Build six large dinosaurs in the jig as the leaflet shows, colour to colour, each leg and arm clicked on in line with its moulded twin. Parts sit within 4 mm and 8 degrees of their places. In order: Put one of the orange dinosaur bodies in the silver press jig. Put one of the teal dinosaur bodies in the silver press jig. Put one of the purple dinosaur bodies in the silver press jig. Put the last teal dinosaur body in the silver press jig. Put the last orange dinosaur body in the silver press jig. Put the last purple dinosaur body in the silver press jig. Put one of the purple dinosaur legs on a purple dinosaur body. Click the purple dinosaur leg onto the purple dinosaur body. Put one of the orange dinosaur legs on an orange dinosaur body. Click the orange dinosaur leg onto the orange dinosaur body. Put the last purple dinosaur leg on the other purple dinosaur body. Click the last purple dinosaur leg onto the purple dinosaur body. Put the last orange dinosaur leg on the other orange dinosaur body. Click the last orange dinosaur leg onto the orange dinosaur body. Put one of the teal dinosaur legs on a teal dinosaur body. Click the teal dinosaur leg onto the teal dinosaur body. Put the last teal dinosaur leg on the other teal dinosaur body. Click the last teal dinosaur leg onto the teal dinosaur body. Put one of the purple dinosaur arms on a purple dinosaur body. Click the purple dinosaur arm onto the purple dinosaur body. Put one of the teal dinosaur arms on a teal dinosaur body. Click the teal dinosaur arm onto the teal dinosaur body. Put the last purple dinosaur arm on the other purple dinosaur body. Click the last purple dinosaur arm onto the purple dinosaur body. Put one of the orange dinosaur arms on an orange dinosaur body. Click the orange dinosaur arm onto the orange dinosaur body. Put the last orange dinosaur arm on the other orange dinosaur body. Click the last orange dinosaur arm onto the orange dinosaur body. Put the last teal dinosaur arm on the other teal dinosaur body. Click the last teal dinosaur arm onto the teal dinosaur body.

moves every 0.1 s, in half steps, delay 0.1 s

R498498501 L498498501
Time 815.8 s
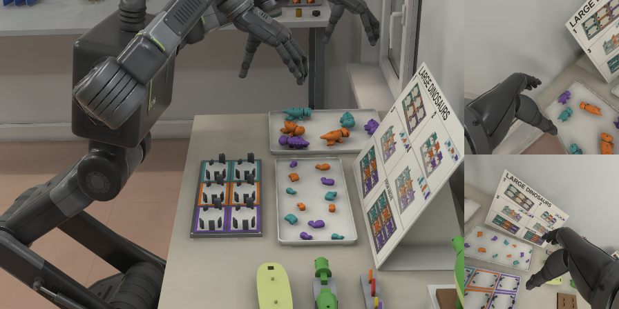C527 R515623581500600500597500476096t515488623i521606624m504606625r487607622l472604602e444611534 L568640682500600500403500524096t515512623i521394624m504394625r487393622l472396602e521628754

R496490502e509504500 L496490502e503506492
R495474502499500498500e522504501 L495472502499500498500e506506484
R493454503e528496503 L495452502e505500476
R495444502e527484507 L494442501e502488471
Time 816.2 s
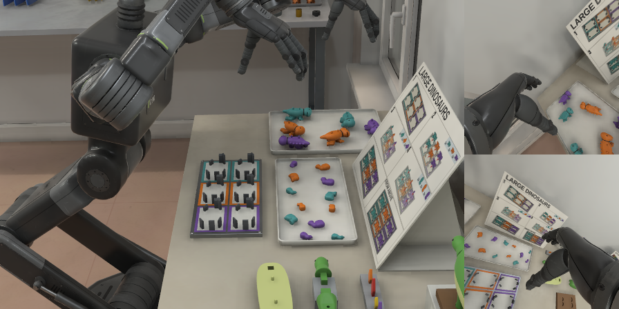C527 R514618581501600500597499476096t515488623i521606624m504606625r487607622l472604602e447611534 L568635682501600500403501524096t515512623i521394624m504394625r487393622l472396602e522629751

R496442502e524476509 L496444500e501484469
R500450500e520476511 L500452500e499484470
R502464499e514480507 L504466500e497488475
R504482500501500502500e513492505 L504484500501500502500e499502478
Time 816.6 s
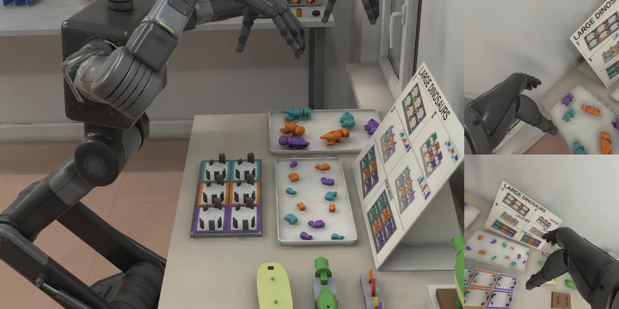C527 R514608581501600500597499476096t515488623i521606624m504606625r487607622l472604602e451606536 L568625682500600500403501524096t515512623i521394624m504394625r487393622l472396602e521626745

R503498501e510504502 Le503512481
Re504506500 L500502500
hold
R496494502 L496496502
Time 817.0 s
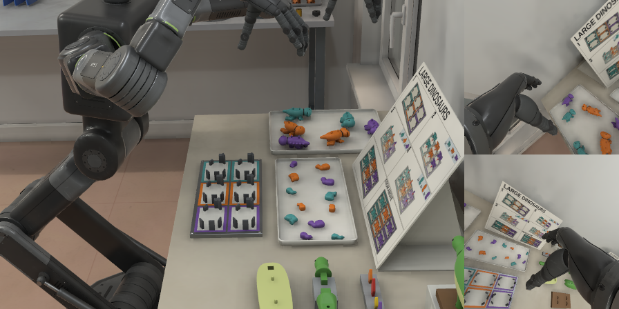C527 R515608581500600500597500476096t515488623i521606624m504606625r487607622l472604602e452607536 L568626681499600500403500524096t515512623i521394624m504394625r487393622l472396602e522627743

hold
hold
Li499500500m500508500r500503501
Li497500500m500530494r500525500l501510505
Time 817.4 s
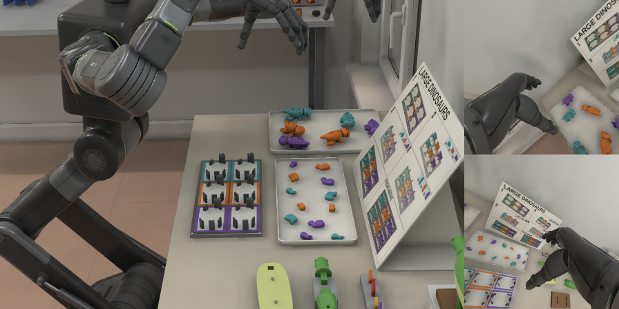C527 R514608581500600500597500476096t515488623i521606624m504606625r487607622l472604602e452606536 L568625681500600500403500524096t515512623i521394624m504396625r488394622l472396602e522627743

Li495500500m501553474r501555484l504540505
Li495500500m502550454r502558458l507562483
Lm502529458r502536446l506551456
Lm501509476r501512463l503523457
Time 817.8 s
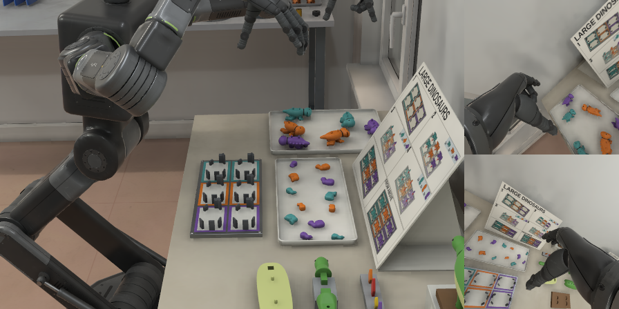C527 R515608581500600500597500476096t515488623i521606624m504606625r487607622l472604602e452606536 L568625681500600500403500524072t515512623i515395624m506455582r489459582l478459586e522627743

Lr501501486l500502475
Lm500500498r500500497l500499494
Ll501500498
Lr500500499l501500498 B500498500
